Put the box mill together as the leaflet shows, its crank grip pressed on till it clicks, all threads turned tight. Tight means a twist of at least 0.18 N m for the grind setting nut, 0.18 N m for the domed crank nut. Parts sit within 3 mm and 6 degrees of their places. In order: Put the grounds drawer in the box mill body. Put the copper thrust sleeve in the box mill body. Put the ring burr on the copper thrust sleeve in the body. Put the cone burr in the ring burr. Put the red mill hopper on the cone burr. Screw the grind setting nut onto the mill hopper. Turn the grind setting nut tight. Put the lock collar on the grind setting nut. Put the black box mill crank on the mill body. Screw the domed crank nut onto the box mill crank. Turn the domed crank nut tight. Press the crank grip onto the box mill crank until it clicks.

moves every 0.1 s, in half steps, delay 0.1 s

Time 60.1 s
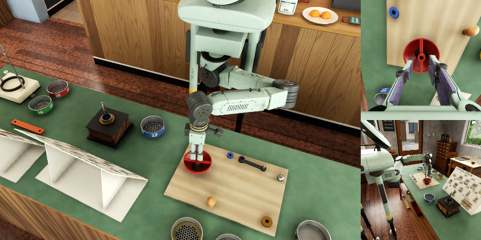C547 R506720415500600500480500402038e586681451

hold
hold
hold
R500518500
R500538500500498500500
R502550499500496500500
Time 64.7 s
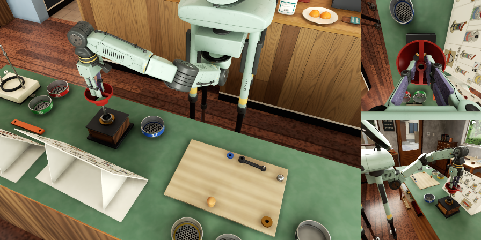C547 R409685466500600500461500408022e492656450

R502538499
R500552500
R500550500e509518483
R500540500e507510489
R500524500
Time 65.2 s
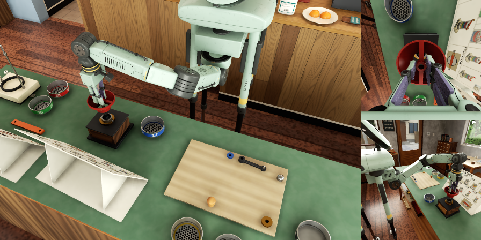C547 R409696466500600500461500408022e493660447

hold
R500500500
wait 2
R500500500
R500504500
R500508500
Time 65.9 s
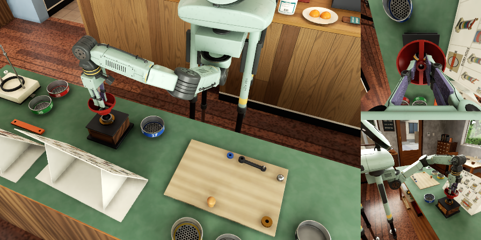C547 R409699466500600500461500408022e494662445

R500508500
R501508502
R503508501
R502510499
R500510500
